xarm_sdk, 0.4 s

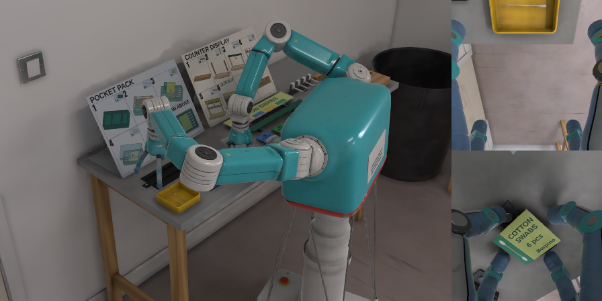R 356 6 819, -1 -1 -100, -97 26 0, 54, tips 0 -34 123, 34 0 123, 0 34 123, -34 0 123. L 446 377 960, 1 -1 -100, -87 -50 0, 126, tips 0 72 123, 72 0 123, 0 -73 123, -73 0 123. Base. Camera -425 1617 2000, 39 -75 -54, -89 -46 0
right.set_servo_cartesian([356.0, 6.4, 818.5, 179.8, -0.9, -105.0])
right.set_gripper_position(366)
right.move_thumb(0.0, -33.8, 123.3)
right.move_index(33.5, 0.0, 123.2)
right.move_middle(0.0, 34.0, 123.2)
right.move_ring(-33.5, 0.0, 123.2)
left.set_servo_cartesian([445.7, 376.5, 959.9, -179.9, -0.6, -60.1])
left.set_gripper_position(850)
left.move_thumb(0.0, 72.3, 123.0)
left.move_index(72.5, 0.0, 122.8)
left.move_middle(0.0, -73.0, 122.9)
left.move_ring(-73.1, 0.0, 123.1)
base.move(0.0, 0.0, 0.0)

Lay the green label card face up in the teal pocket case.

right.set_servo_cartesian([356.2, 6.4, 820.3, 179.8, -0.9, -105.0])
right.set_gripper_position(302)
right.move_thumb(0.0, -27.2, 122.7)
right.move_index(29.0, 0.0, 123.2)
right.move_middle(0.0, 29.4, 123.2)
right.move_ring(-29.0, 0.0, 123.2)
left.set_servo_cartesian([445.5, 376.5, 960.2, -179.9, -0.7, -60.1])
left.move_index(72.4, 0.0, 122.9)
left.move_middle(0.0, -72.9, 123.0)
left.move_ring(-73.2, 0.0, 123.0)
